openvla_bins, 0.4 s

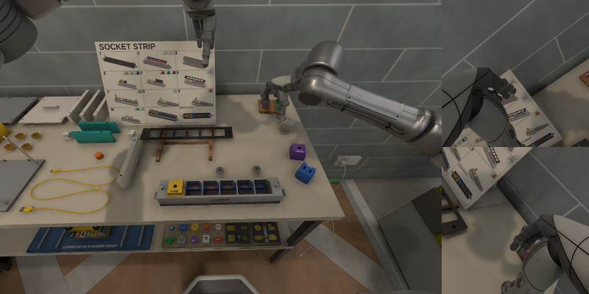R 180 -131 653, 0 66 76, -45 -68 59, 52, tips 13 16 134, 26 85 135, 7 85 135, -11 43 71. L -36 -272 538, 0 66 75, 3 75 -66, 104, tips 9 10 133, 25 -112 135, 7 -113 135, -11 -113 131. Base. Camera 1364, 0 -66 -75

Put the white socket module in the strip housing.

163 122 133 128 93 87 129 128 128 128 128 128 128 128 128 128 128 128 128 128 128 128 128 128 128 255 128 128 128 128 128 128 128 128 128 128 128 128 128 128 128
